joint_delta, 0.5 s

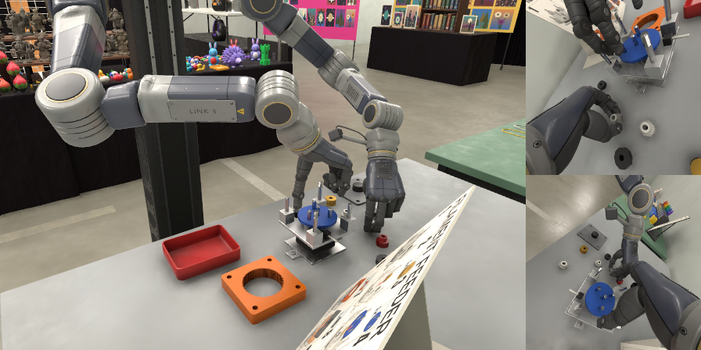R joints 11 62 -77 68 83 -61 -41, 483 92 121, 0 0 -100, 0 100 0, 86, tips 15 -4 124, 24 98 126, 6 97 125, -10 40 66, -22 39 60. L joints 68 51 -98 82 68 -44 -27, 503 232 19, 0 0 -100, -77 64 0, 15, tips 15 -32 124, 24 -62 126, 6 -62 126, -10 -42 56, -22 -42 51. Torso joints 642. Base. Camera 955 -346 472, -75 49 -44, 55 84 0

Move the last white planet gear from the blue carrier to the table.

R497497500495500503494500t500500500i500500499m500500500r500500500l500500500 L499496500493501504491510t500506500i500495500m500494500r500500500l501501500 B500500500
